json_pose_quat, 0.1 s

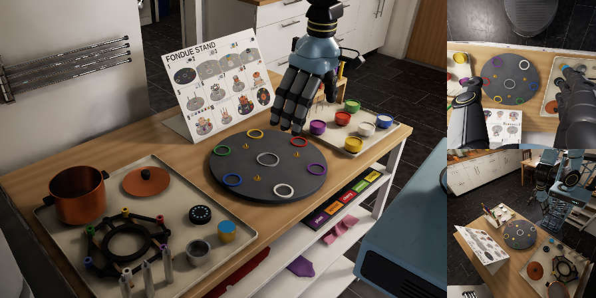R 452 -92 289, 0 -1 -100, 6 100 -1, 152, tips 0 -92 176, 30 90 178, 0 90 178, -30 90 178. Camera 71 637 727, 55 -61 -57, -74 -67 0
{"arm": {"position": [0.452, -0.092, 0.289], "rotation": [0.000, 0.030, 1.000, -0.004], "gripper": 0.152, "thumb": [0.000, -0.092, 0.176], "index": [0.030, 0.090, 0.178], "middle": [0.000, 0.090, 0.178], "ring": [-0.030, 0.090, 0.178]}}

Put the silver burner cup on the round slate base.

{"arm": {"position": [0.462, -0.033, 0.284], "rotation": [0.001, 0.034, 0.999, 0.003]}}
